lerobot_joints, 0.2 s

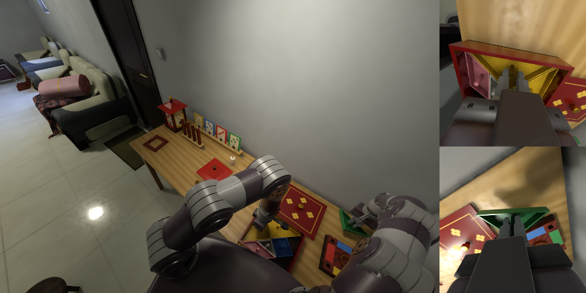R joints 32 69 12 53 0 45 3, 511 -476 93, 1 -1 -100, -57 -82 0, 11. L joints -42 46 27 96 0 10 113, 329 -53 75, 0 0 -100, 95 -31 0, 19. Torso joints 776. Base. Camera 19 27 894, 65 27 -71, 38 -92 0
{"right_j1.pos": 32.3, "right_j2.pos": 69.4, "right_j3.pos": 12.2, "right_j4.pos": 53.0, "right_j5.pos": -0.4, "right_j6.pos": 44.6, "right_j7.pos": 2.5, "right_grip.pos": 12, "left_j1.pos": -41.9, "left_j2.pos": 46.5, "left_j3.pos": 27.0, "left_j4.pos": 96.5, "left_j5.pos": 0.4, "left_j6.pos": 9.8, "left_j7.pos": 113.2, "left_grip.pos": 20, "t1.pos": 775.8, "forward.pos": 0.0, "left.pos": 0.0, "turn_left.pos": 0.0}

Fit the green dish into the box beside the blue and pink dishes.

{"right_j1.pos": 29.1, "right_j2.pos": 55.9, "right_j3.pos": 18.4, "right_j4.pos": 66.5, "right_j5.pos": -0.6, "right_j6.pos": 39.0, "right_j7.pos": -2.1, "right_grip.pos": 0, "left_j1.pos": -37.5, "left_j2.pos": 43.2, "left_j3.pos": 28.1, "left_j4.pos": 99.9, "left_j5.pos": 0.8, "left_j6.pos": 8.7, "left_j7.pos": 105.9, "left_grip.pos": 20, "t1.pos": 775.7, "forward.pos": 0.0, "left.pos": 0.0, "turn_left.pos": 0.0}
